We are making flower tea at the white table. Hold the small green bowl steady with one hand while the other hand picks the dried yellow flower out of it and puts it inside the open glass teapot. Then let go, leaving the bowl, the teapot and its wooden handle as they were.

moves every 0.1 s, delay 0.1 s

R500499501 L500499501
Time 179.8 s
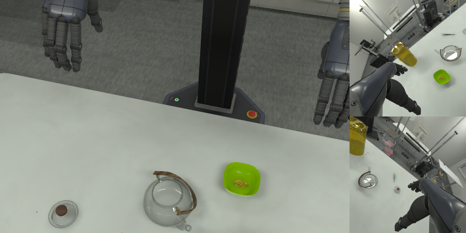C550 R460608385500600500473500404096t515488623i521606624m504606625r487607622l472604602e428600463 L569620363500600500527500596096t515512623i521394624m504394625r487393622l472396602e624619424

hold
Li501500500r500511501l500502501
Li502500500m501500500r500542494l502524507
Lm502500500r502564467l506554496
Li502500500r503552448l507562468
Lr502523454l504539454
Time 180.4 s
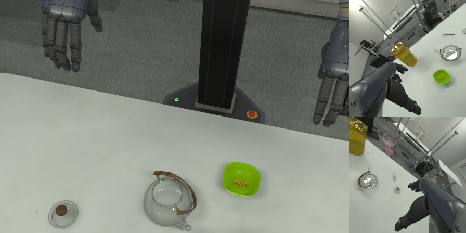C550 R460608385500600500473500404096t515488623i521606624m504606625r487607622l472604602e428600463 L569620363500600500527500596096t515512623i523395624m505394625r488436614l474422609e624619424

Lr501504475l502512462
Lr500500493
Lr500500498
Rm500498500 Lr500500498l500500498
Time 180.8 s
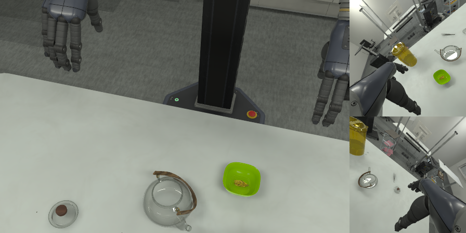C550 R460608385500600500473500404096t515488623i521606624m504606625r487607622l472604602e428600463 L569620363500600500527500596096t515512623i524395624m506394625r490460568l479461562e624619424

Ri498500500m500481499r500489501l500498501
Ri496500500m500456485r500458494l502476507 Lr500500499
Ri495500500m502444462r502436467l506446496
Rm502458456r503448447l507438468
